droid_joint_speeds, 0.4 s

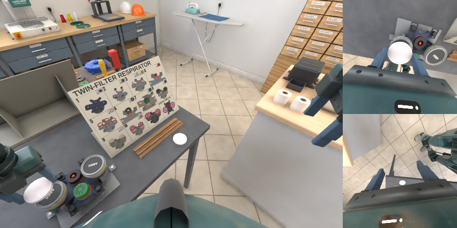R joints 83 77 -60 124 -77 110 -17, 335 -328 316, 0 1 -100, -91 41 1, 88. L joints 93 99 -106 140 -101 83 -93, 253 357 155, -1 1 -100, 72 -70 -1, 63. Torso joints 500. Base. Head 0 45. Camera 111 0 571, 71 0 -70, 0 -100 0

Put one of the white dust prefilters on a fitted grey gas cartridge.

[0.00, 0.00, 0.00, 0.00, 0.00, 0.00, -0.01, 0.20, -0.13, -0.09, -0.12, -0.05, -0.17, -0.18, 0.07, 0.45, 0.000, 0.000, 0.000, 0.000, 0.00, 0.00]
